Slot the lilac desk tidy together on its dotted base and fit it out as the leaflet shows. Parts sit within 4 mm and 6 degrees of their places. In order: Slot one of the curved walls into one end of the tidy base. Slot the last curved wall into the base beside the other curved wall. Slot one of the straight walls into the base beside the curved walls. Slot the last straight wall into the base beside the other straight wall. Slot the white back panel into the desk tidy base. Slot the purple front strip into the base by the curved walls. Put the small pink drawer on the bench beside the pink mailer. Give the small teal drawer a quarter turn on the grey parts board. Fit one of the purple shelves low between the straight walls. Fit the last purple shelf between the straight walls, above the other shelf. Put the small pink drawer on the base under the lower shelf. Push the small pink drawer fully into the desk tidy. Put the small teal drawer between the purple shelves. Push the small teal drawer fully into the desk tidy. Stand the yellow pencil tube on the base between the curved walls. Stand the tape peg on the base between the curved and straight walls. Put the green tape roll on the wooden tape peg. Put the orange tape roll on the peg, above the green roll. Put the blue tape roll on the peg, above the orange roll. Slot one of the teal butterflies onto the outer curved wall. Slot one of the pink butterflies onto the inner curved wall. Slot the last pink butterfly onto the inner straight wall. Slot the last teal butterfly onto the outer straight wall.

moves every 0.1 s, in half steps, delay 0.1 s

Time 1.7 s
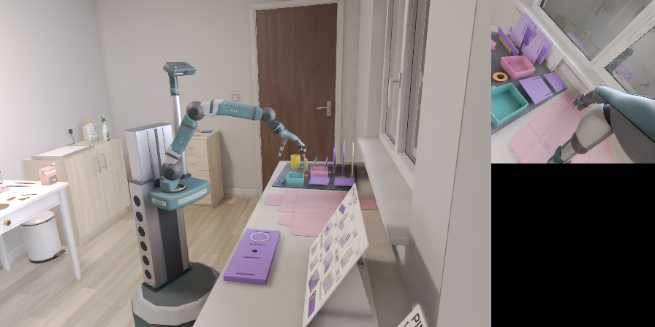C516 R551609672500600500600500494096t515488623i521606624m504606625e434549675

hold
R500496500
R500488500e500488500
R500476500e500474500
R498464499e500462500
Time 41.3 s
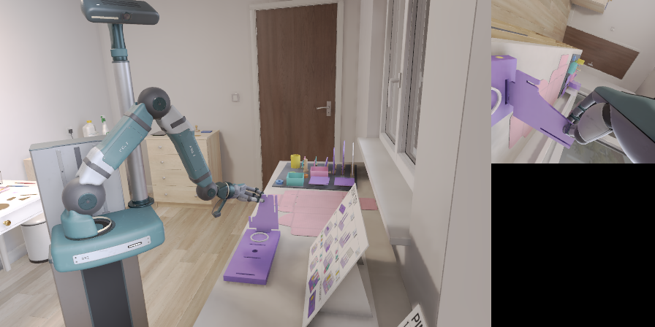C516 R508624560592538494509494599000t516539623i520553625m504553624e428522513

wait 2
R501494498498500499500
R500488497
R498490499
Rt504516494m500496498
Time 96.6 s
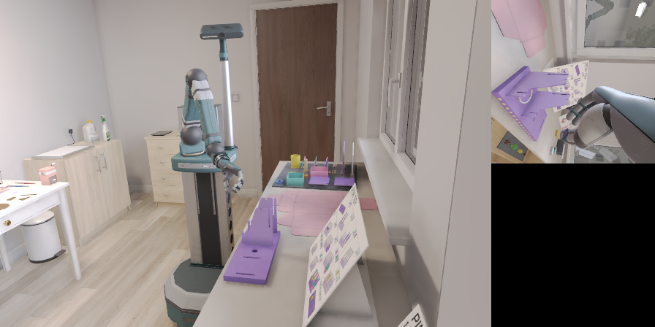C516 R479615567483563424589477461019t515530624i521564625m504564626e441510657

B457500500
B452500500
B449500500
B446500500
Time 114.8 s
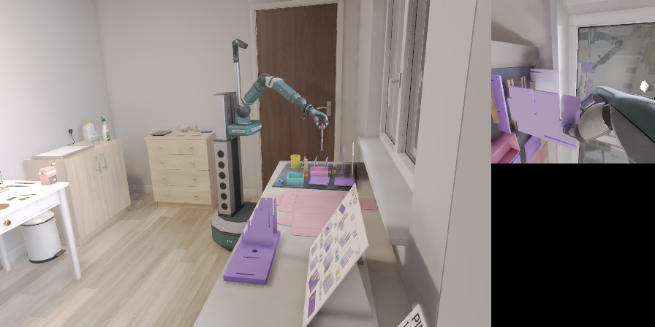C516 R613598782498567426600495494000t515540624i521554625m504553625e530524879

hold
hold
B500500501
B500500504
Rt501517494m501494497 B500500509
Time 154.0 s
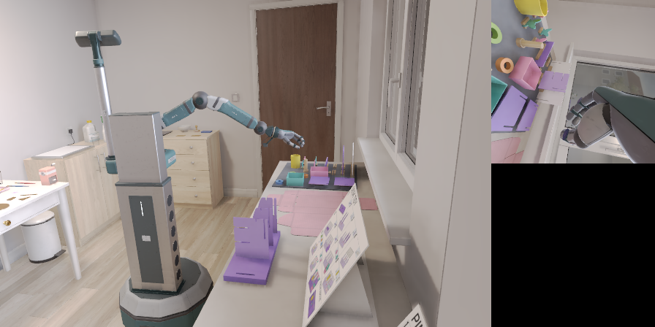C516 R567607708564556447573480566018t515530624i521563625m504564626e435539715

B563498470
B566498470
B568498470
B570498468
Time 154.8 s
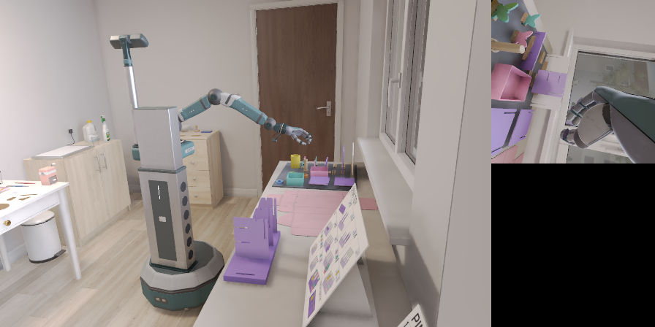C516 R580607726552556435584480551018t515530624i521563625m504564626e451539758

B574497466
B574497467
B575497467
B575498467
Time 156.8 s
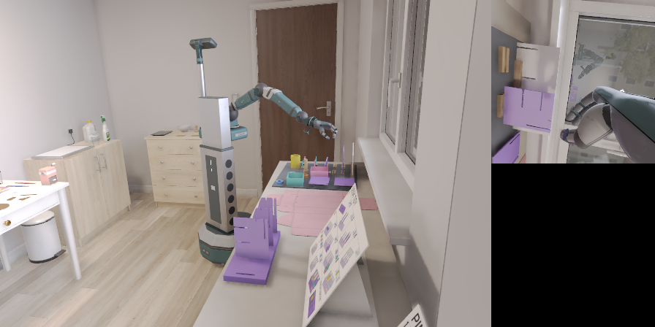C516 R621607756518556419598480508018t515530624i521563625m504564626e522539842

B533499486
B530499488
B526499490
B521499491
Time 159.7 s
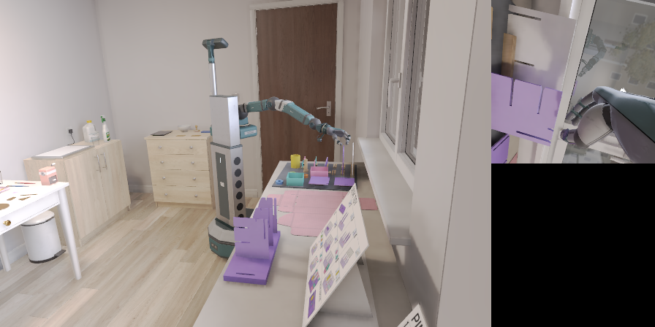C516 R637615743511547412599483504018t515530624i521563625m504564626e542564845

R500550500500500500500
R500546500
R500526500
R500510500
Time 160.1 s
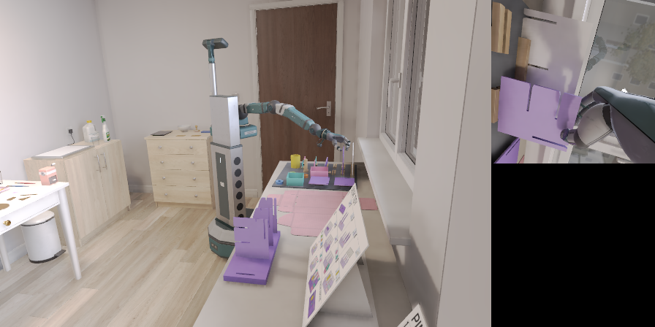C516 R637625743511547412599483504018t515530624i521563625m504564626e543570844

hold
Rt500505500i500496500m501494499
hold
Rt500505500i500496500m500494500
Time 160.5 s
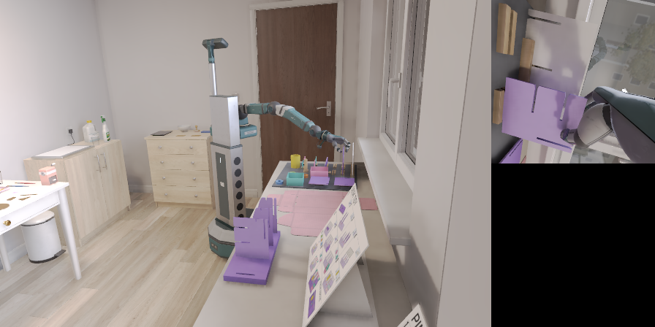C516 R637626743511547412599483504016t515531624i521562625m504562626e543571844

Rt500505500i500496500m500496500
Rt500505500i500496500m500495500
Rt500499500i500501500m500495500
Rm500495500
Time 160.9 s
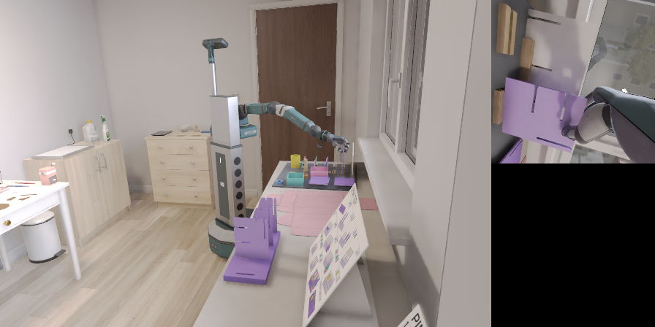C516 R637626743511547412599483504006t515536625i521558625m504556625e543571844

Rt501509497i500496499m500500499
Rt501517495i499490497m500499498
hold
Ri500495498m500496498
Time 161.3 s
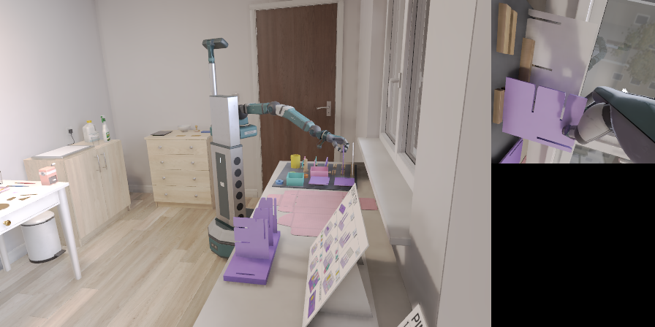C516 R637626743511547412599483504001t515538624i521555624m504554625e543571844

Rt501515494i500495498m500495497
Rt501517493i500493497
Rt501518493m501495497
hold
R507496505
R505480506
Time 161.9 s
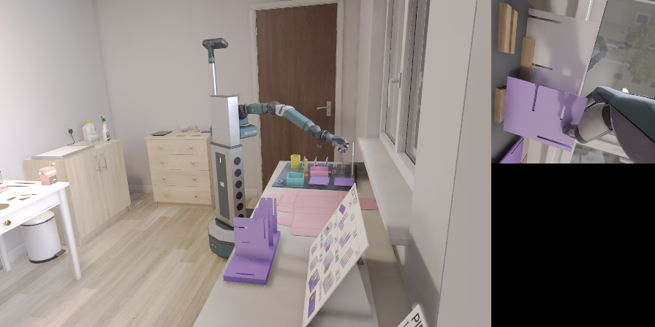C516 R636626742511547413599483503000t515539624i521554624m505554624e543571844

R504462508
R496448517
R485444528500498503500
R471438538501498506500
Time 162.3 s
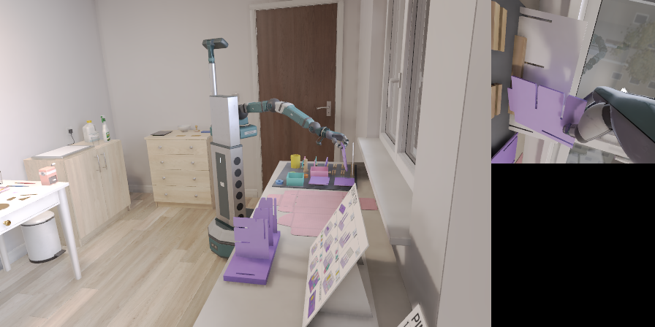C516 R635619743511547412599483503000t516540624i521554624m505554624e542564845

R458430546501498506500
R451426549501498506500
R451424549503500507500
R449424547503500507500
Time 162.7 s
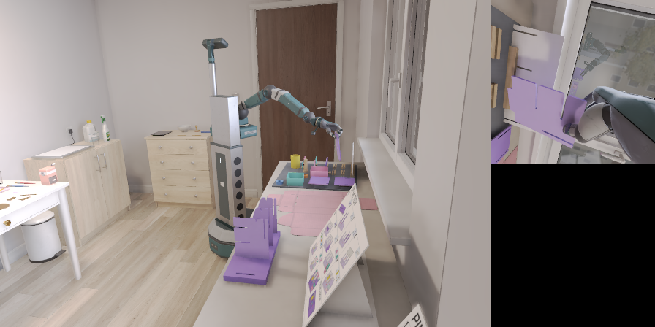C516 R628606751511547412599486505000t516540624i521554624m505554624e536541851

R449424547503498507500
R450424546503498507500
R450424546503500507500
R450426546503498507500
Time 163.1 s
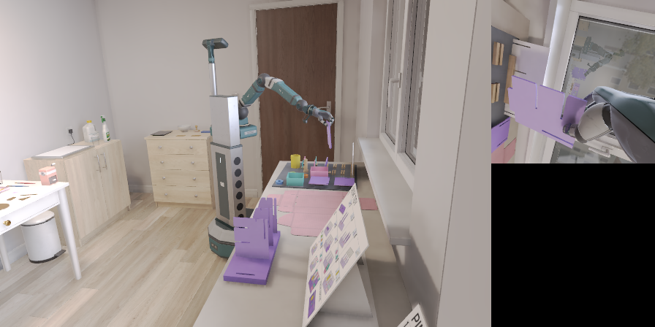C516 R618589762510548413599491506000t516540624i521554624m505554624e526522861

R453428542503498507500
R460440535501500506500
R470458525502500504500
R485478511t500513495i500494498m500495498
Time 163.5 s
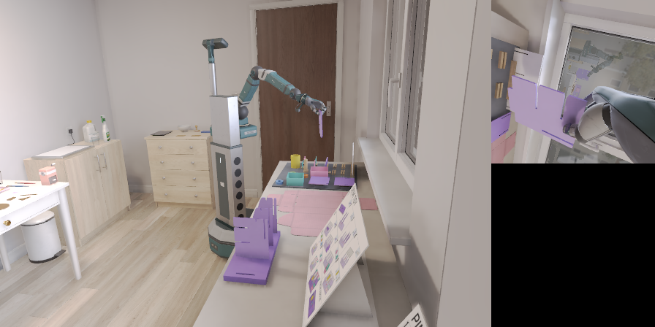C516 R607572773508549413600495507000t516540624i521554624m505554624e516510872

Rt500511496i500495499m500496499
R500500500i500496499
R500500500
Ri499495498 B500500501
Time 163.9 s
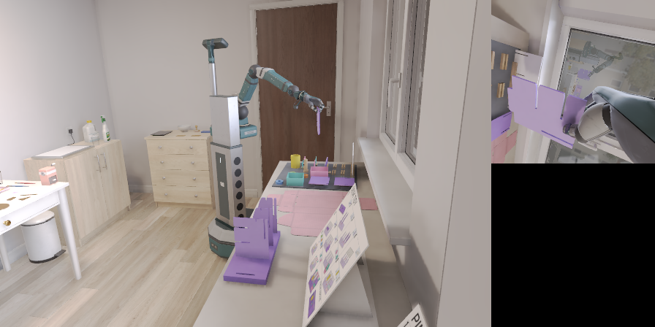C516 R605569775508550414600496507000t516540624i521555625m505554625e514508874

B500500507
B500500518
B500500531
R500500503 B500500544
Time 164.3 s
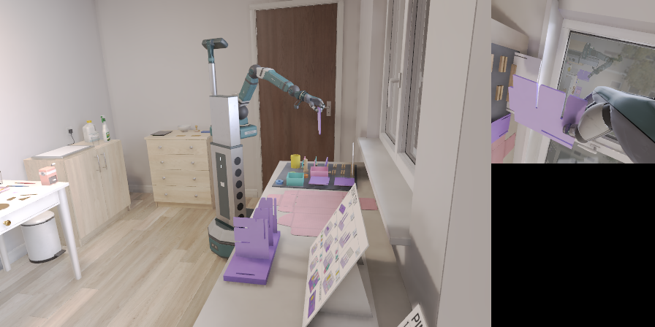C516 R608569778510550414600496509000t516540624i521555625m505554625e514508875

R500500503 B500500554
B500500562
B500500568
R502500501 B500500573
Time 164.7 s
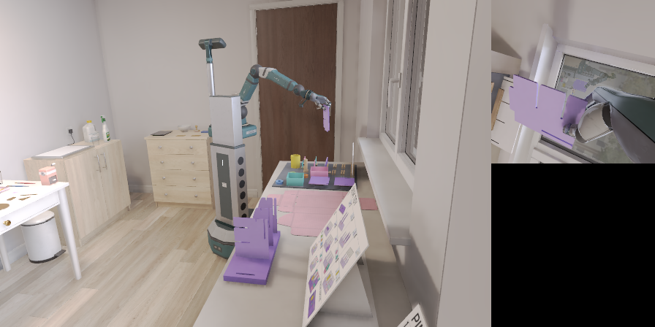C516 R624569801523550417597496525000t516540624i521555625m505554625e516508882

B500500575
B500500574
B500500571
B500500565
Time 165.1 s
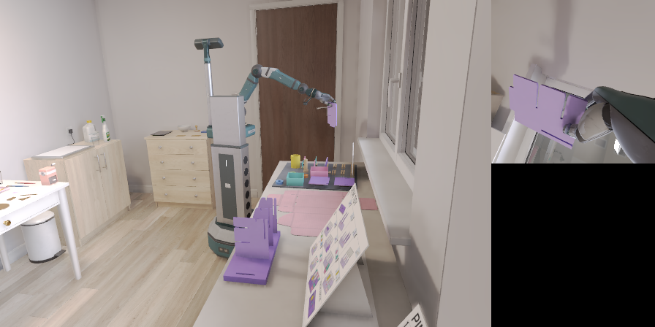C516 R642570838542550424589496546000t516540624i521555625m505554625e518508892

B500500558
Rt499510496m500496498 B500500550
B500500539
R498498499 B500500526
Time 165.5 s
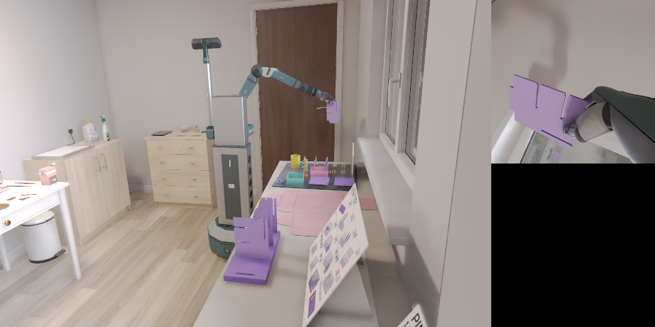C516 R649570870555550433579496561000t515540624i521555624m505553625e518508901

B500500513
R500500497 B499500503
B496500499
B491500499
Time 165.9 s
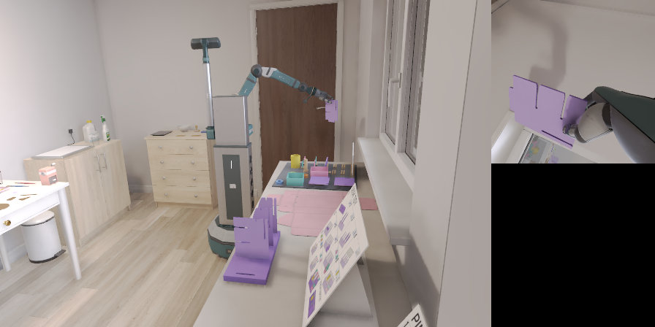C516 R649569878558550436576496565000t515539624i521554624m505553624e517508903

B486500499
B481500499
B477500500
B472500500
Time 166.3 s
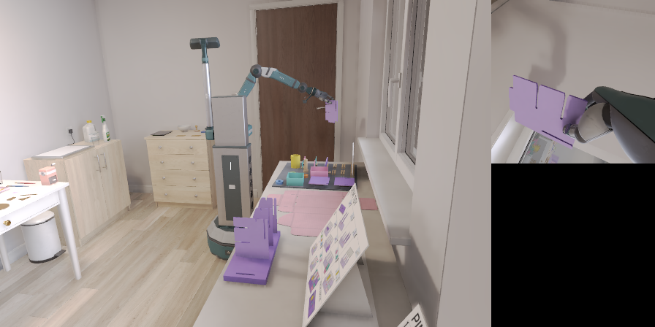C516 R648569874558550435576496565000t515539624i521554624m505553624e516508897

B468500500
B464500499
B459500499
B455500500
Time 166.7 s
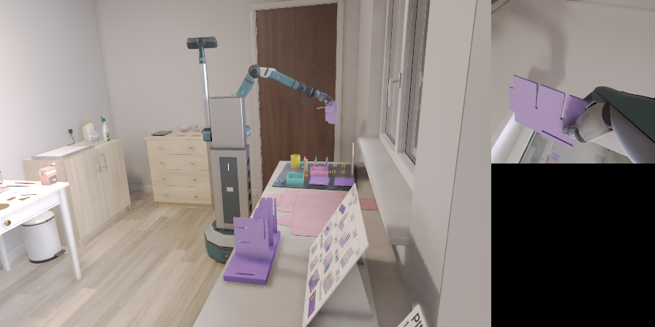C516 R645569859558550435576496565000t515539624i521554624m505553624e512508884

B452500500
B449500500
B445500500
B442500500
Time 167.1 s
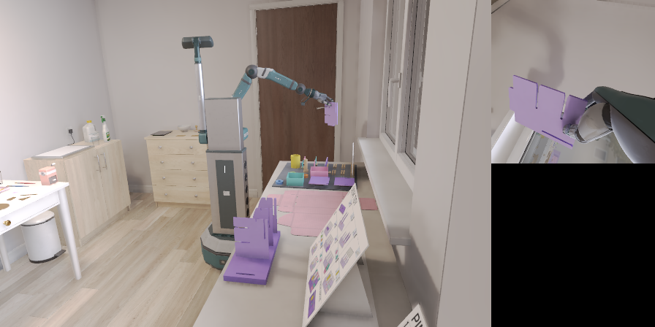C516 R639569839558550435576496565000t515539624i521554624m505553624e507508863

B440500500
B436500500
B434500501
B432500501
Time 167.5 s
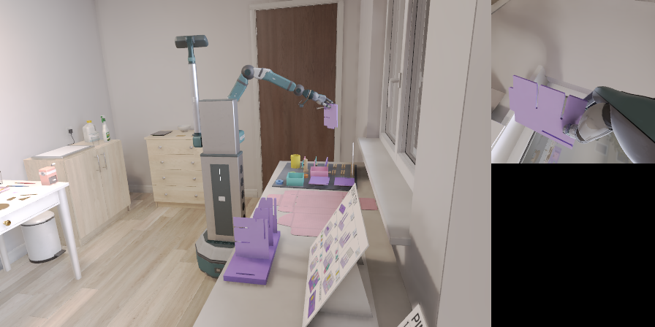C516 R633569814558550435576496565000t515539624i521554624m505553624e500508838

B431500500
B429500500
B427500500
B427500500
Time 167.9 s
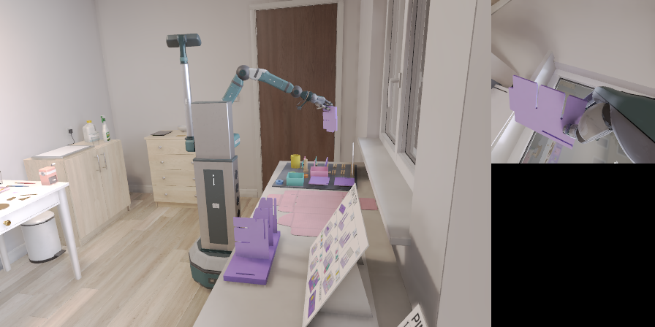C516 R625569784558550435576496565000t515539624i521554624m505553624e492508808

B426500500
B425500500
B426500500
B426500500
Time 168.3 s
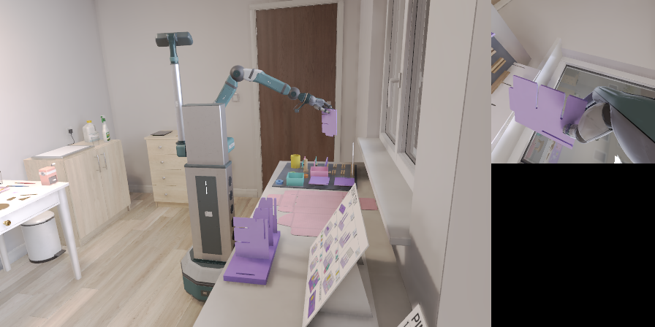C516 R617569752558550436576496565000t515539624i521554624m505553624e484508777

B426500500
B428500501
B429500501
B430500500
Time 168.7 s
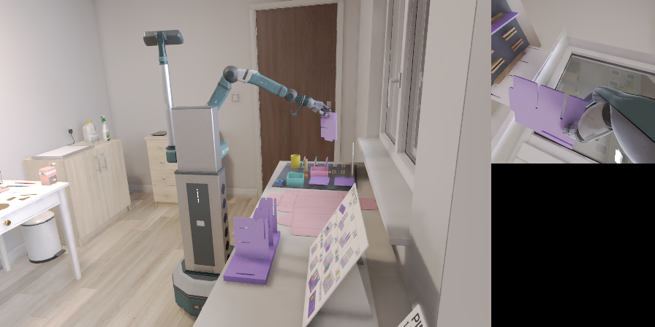C516 R608569721558550436576496565000t515539624i521554624m505553624e476508745

B431500500
B434500500
B436500500
B438500500
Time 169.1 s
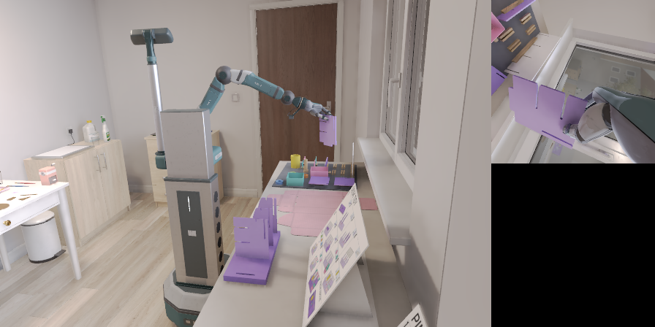C516 R601569692558550436576496565000t515539624i521554624m505553624e468508716

B441500500
B445500500
B448500500
R500500503 B451500500
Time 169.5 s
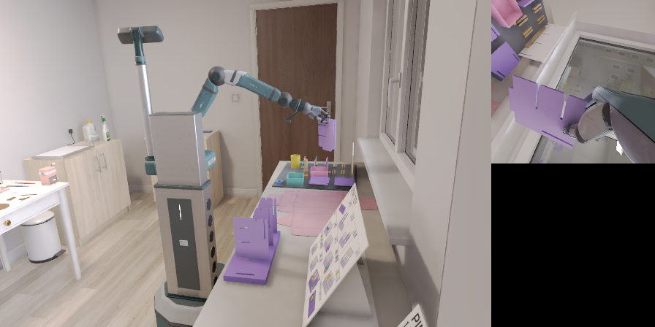C516 R594569666558550436576496565000t515539624i521554624m505553624e462508691

B454500500
B458500500
B463500501
B467500501
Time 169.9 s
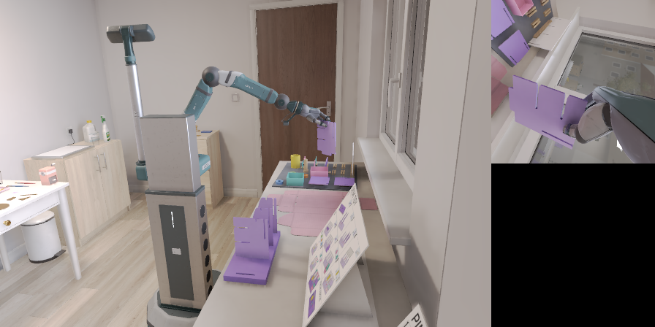C516 R589569647558550436576496565000t515539624i521554624m505553624e457508671

B471500500
B475500500
B480500500
B485500500
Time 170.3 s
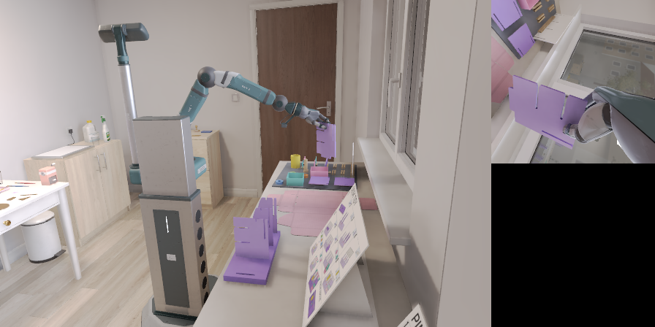C516 R586569634558550436576496565000t515539624i521554624m505553624e453508658

B489500500
B494500500
hold
B497500500
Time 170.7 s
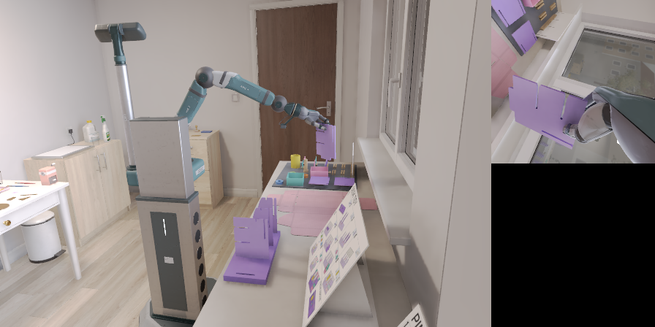C516 R585569629558550436576496565000t515539624i521554624m505553624e452508653

B492500500
B487500500
B483500500
B478500500
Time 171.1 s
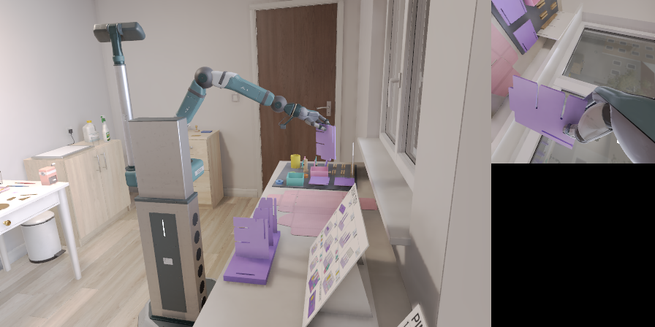C516 R584569626558550436576496565000t515539624i521554624m505553624e451508650

B474500500
B469500500
B465500500
B461500500
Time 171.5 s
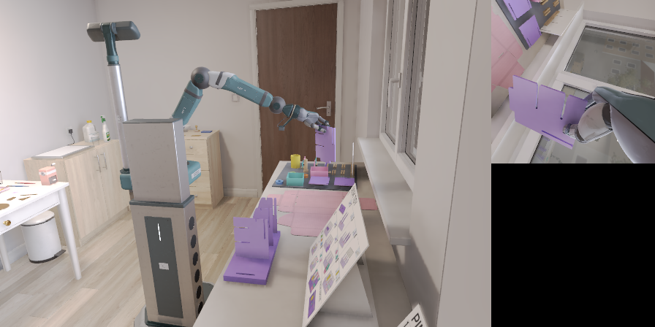C516 R581569616558550436576496565000t515539624i521554624m505553624e449508639

B457500500
B453500500
B450500500
B446500500
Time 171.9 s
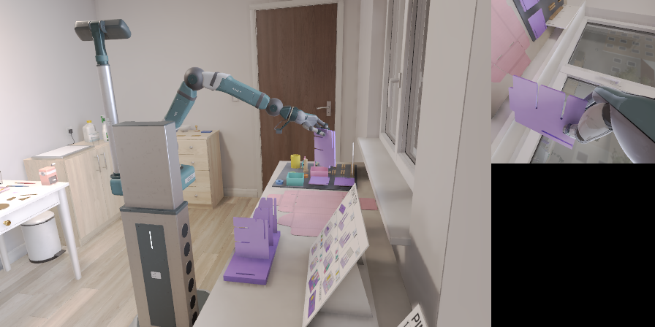C516 R577569600558550436576496565000t515539624i521554624m505553624e444508621

B443500500
B440500500
B437500501
B435500501
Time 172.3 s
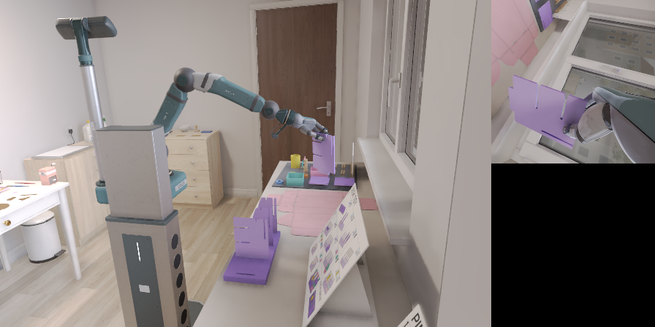C516 R570569573558550436576496565000t515539624i521554624m505553624e438508597

B433500500
B431500500
B430500500
B429500500
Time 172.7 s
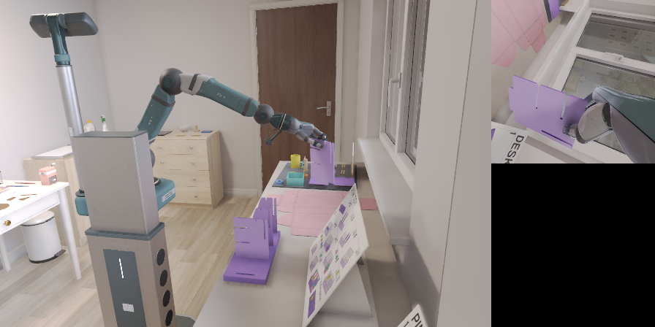C516 R563569545558550436576496565000t515539624i521554624m505553624e430508569

B427500500
Rt498510497 B426500500
B426500500
B426500501
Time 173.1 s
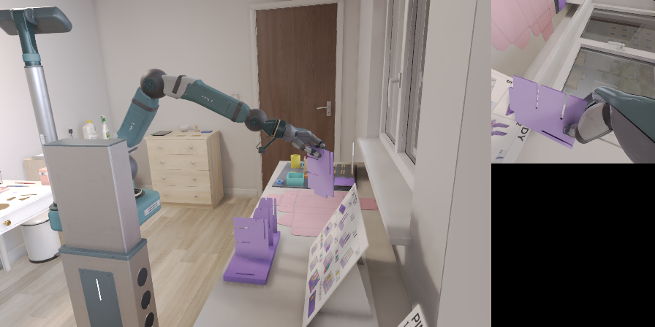C516 R555569514558550436576496565000t515539624i521554624m505553624e422508537

B426500501
B426500500
B427500500
B428500500
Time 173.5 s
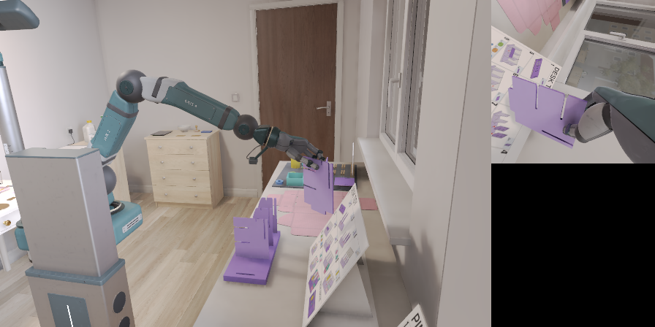C516 R547569482558550436575496566000t515539624i521554624m505553624e414508506

B429500500
B431500500
B433500500
B436500500
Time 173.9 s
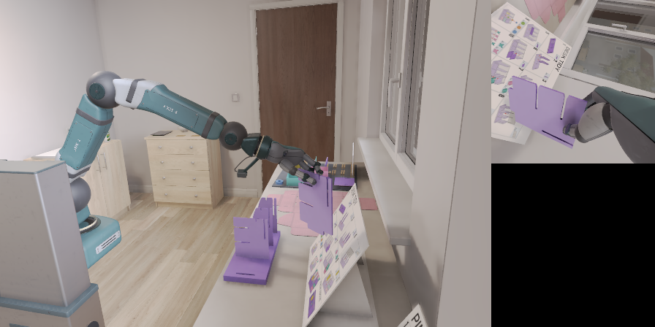C516 R539569452558550436575496566000t515539624i521554624m505553624e407508476

B438500500
B440499501
B443499501
Rt500511496i500495498 B447500498
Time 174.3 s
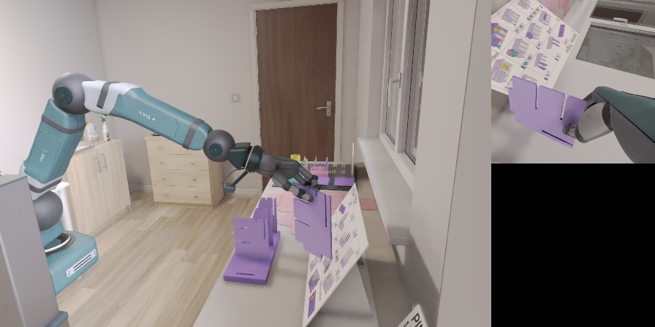C516 R532569426558550436575496566000t515539624i521554624m505553624e400508449

B449500497
B453500500
B457500501
B461500500
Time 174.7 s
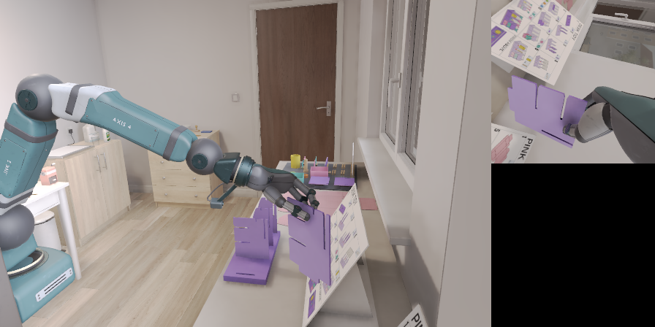C516 R527569403558550436575496566000t515539624i521554624m505553624e394508427

B465500500
B470500500
B474500500
B478500500
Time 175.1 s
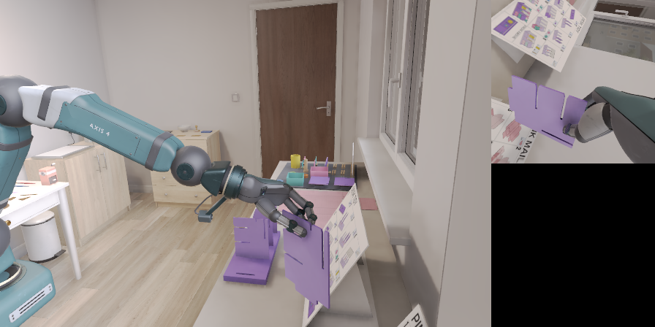C516 R523569388558550436575496566000t515539624i521554624m505553624e390508412

B483500500
B488500500
B492500500
hold
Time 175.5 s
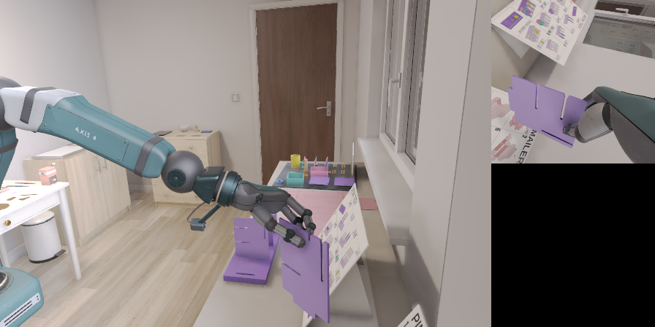C516 R521569380558550436575496566000t515539624i521554624m505553624e388508404

B499500494
B500500482
B500500466
R501500496 B500500453
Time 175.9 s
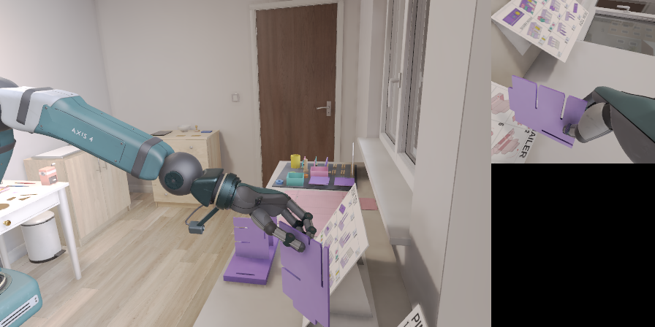C516 R520569376557550435577496564000t515539624i521554624m505553624e388508402

R500500497 B500500442
B501500435
B500500430
R500500500 B500500429
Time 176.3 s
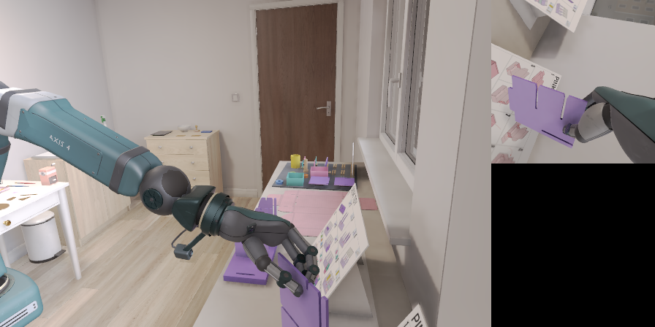C516 R514569345545550426587496550000t515539624i521554624m505553624e389508394

B500500429
B500500435
B500500443
B500500453
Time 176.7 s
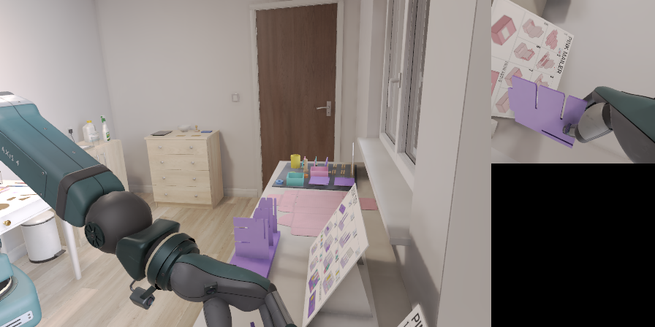C516 R500570310528550418595496530000t515539624i521554624m505553624e388508384

B500500466
B500500481
R500498503
B500500499
